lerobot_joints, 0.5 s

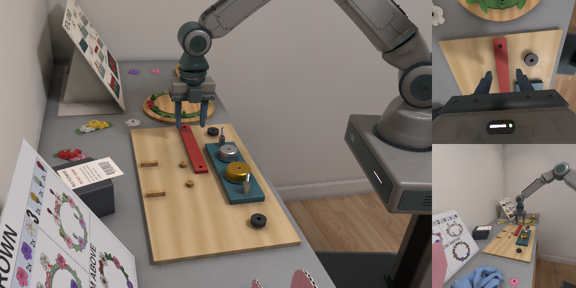R joints 22 45 28 90 -25 52 -88, 628 -35 64, 0 0 -100, -98 -21 0, 53. Torso joints 478. Camera 639 969 586, -7 -86 -50, -100 4 7
{"j1.pos": 21.9, "j2.pos": 44.6, "j3.pos": 27.7, "j4.pos": 89.6, "j5.pos": -24.8, "j6.pos": 51.9, "j7.pos": -87.6, "grip.pos": 48, "t1.pos": 478.1}

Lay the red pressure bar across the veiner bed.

{"j1.pos": 20.7, "j2.pos": 48.0, "j3.pos": 26.2, "j4.pos": 89.3, "j5.pos": -26.1, "j6.pos": 48.7, "j7.pos": -86.4, "grip.pos": 48, "t1.pos": 478.1}
